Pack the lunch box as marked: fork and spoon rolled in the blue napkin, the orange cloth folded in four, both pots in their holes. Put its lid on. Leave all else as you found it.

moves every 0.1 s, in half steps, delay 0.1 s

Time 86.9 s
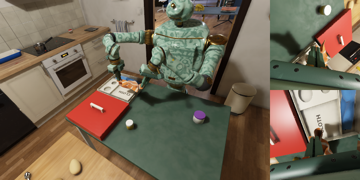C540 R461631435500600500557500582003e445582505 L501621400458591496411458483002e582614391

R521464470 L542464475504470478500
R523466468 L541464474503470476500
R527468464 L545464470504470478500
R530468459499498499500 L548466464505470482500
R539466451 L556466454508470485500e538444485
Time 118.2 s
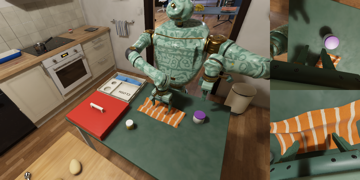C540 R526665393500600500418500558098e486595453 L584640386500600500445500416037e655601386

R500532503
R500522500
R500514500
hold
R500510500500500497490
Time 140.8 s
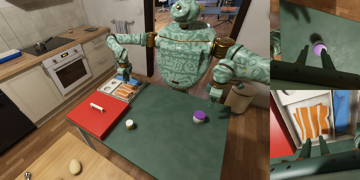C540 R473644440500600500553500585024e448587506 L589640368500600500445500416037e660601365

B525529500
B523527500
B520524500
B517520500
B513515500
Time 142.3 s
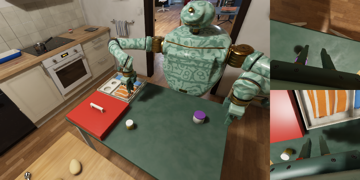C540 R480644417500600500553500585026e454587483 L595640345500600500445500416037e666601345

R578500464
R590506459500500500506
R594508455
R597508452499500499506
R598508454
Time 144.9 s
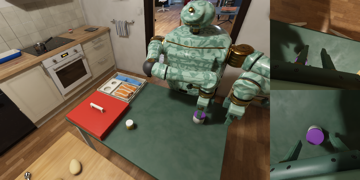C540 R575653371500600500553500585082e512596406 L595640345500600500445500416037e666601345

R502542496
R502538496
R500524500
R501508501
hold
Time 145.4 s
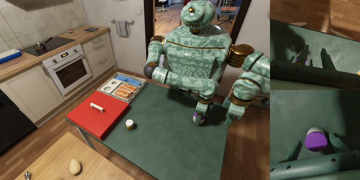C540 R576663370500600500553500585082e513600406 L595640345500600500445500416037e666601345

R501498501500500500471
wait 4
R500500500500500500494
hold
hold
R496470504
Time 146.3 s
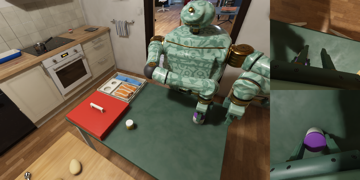C540 R576663370500600500553500585057e513600406 L595640345500600500445500416037e666601345

R485444511
R456444526
R426462543
R408478554
R405488557501500501500
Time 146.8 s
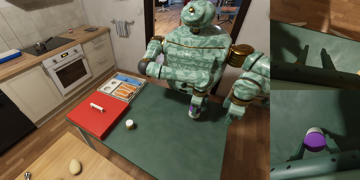C540 R564652377501600499553500585057e497594412 L595640345500600500445500416037e666601345

R405492557
R405494557
R405494557501500501500
R404494558
R404494558
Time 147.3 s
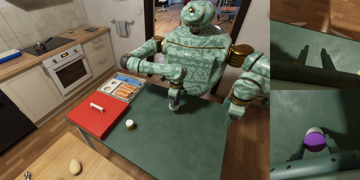C540 R539650392500600500553500585057e473592430 L595640345500600500445500416037e666601345

R405494557
R404492558500500503500
R404492558
R404494558
R404494558
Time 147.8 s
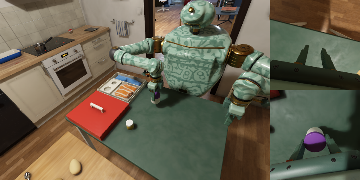C540 R513648407500600499553501585057e457590459 L595640345500600500445500416037e666601345

R405494557
R405494557
R404494558
R404496558
R404498558503500503500
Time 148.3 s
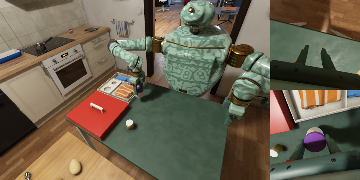C540 R487647422501600499553500585057e454590490 L595640345500600500445500416037e666601345

R404498558
R404498558
R404500558
R404500558
R404498558
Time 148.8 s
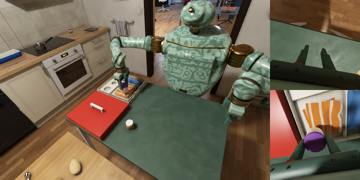C540 R462647437500600500553500585057e459593511 L595640345500600500445500416037e666601345

R404498558
R405500559
R407502558
R411506554
R435522538
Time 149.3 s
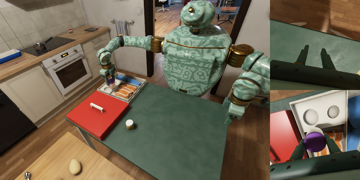C540 R436647452500600500553500585057e463594520 L595640345500600500445500416037e666601345

R462534524
R483524511
hold
hold
R500512497
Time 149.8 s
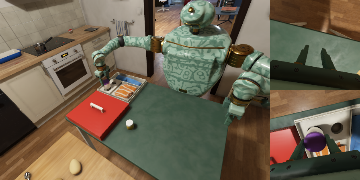C540 R429652456500600500553500585057e464595520 L595640345500600500445500416037e666601345

R499524496
R500526497
R501522499
R500520500
R500520500
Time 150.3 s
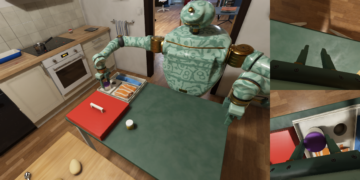C540 R429658455500600500553500585057e463595519 L595640345500600500445500416037e666601345

hold
R500502500
hold
hold
R500498500500500500515
hold
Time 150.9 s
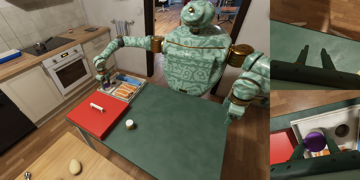C540 R429661456500600500553500585057e463595519 L595640345500600500445500416037e666601345

hold
R501500501
hold
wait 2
R501468499
R506442489
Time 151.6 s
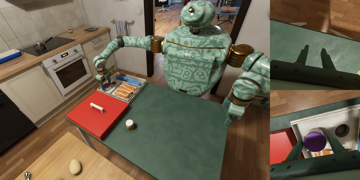C540 R429660456500600500553500585072e463595519 L595640345500600500445500416037e666601345

R522446459
R539464427
R545484407
R547498403499500499497
R550504403
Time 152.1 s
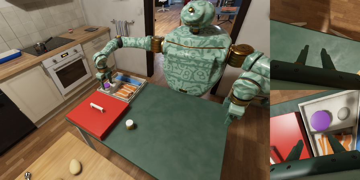C540 R437650439500600500553500585072e457594506 L595640345500600500445500416037e666601345

R550502403e480492418
R548502402
R548502402
R550504403
R550504403
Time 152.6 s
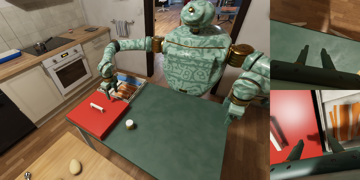C540 R450651412500600500553500585069e454593482 L595640345500600500445500416037e666601345

R550502403
R550502403499500499497
R550502403
R548504402
R547504403
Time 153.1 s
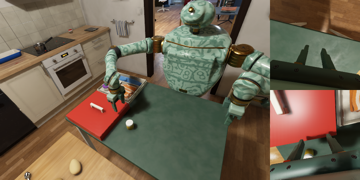C540 R464652385501600501553499585066e459594455 L595640345500600500445500416037e666601345

R547504406
R541508420
R531512436
R516508467
R505502490
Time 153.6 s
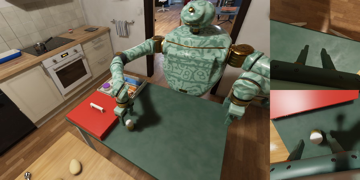C540 R475655364500600500553500585066e469596436 L595640345500600500445500416037e666601345

hold
hold
R499498501500500500500
hold
R500508503
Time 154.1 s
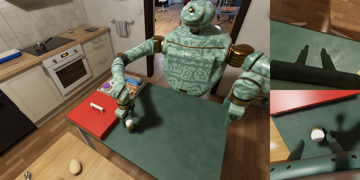C540 R474655364500600500553500585066e469596436 L595640345500600500445500416037e666601345

R501526504
R501538507
R502540509
R503530506
R501514504
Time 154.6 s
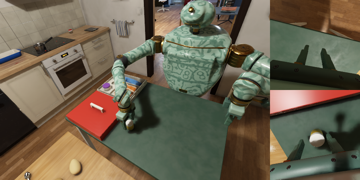C540 R475663365500600500553500585066e468601437 L595640345500600500445500416037e666601345

hold
hold
R500498500500500500470
hold
hold
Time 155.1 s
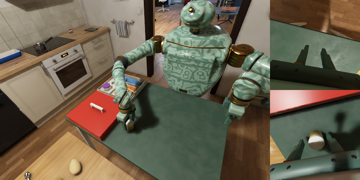C540 R475664365500600500553500585045e468601437 L595640345500600500445500416037e666601345

hold
hold
R501498501500500500494
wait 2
R498470504
R497440514
R488430541
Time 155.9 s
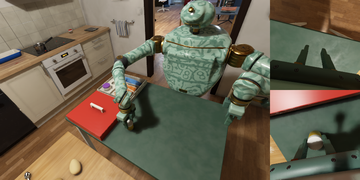C540 R475659366500600500553500585041e467597439 L595640345500600500445500416037e666601345

R480438570
R473454589500500500500
R469470599
R467484603
R467492603
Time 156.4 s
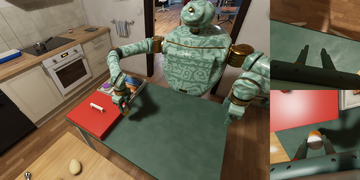C540 R468647387500600499553501585041e457592462 L595640345500600500445500416037e666601345

R467494606
R467494606
R467496606
R467496603
R465496605501500501500
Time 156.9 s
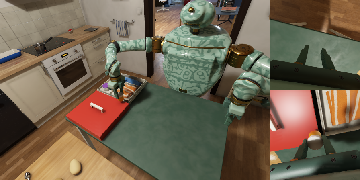C540 R459645415500600499553500585041e454592490 L595640345500600500445500416037e666601345

R467496606
R467496606
R468496605503500500500
R468496605
R467496606
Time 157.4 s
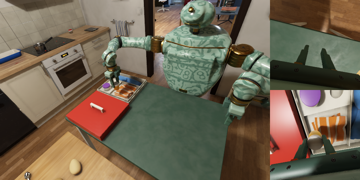C540 R450644442500600499553501585041e462593517 L595640345500600500445500416037e666601345

R467498606
R468502605e548516573
R469514599e547520563
R471530586
R482542557
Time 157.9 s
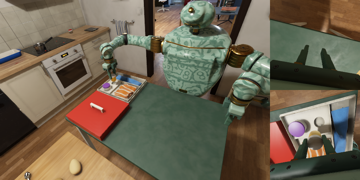C540 R442646469500600499553501585041e475597536 L595640345500600500445500416037e666601345

R492546527
R498528507
hold
R501500501
hold
